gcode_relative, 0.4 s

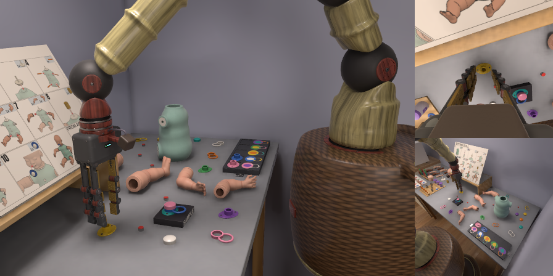R 655 180 51, -1 0 -100, -52 -86 1, 40. Base. Camera 460 936 437, -3 -96 -29, -100 4 -1

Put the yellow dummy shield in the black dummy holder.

G91 G1 X0.9 Y0.8 Z-1.8 A-0.2 B0.0 C0.0 S40.3
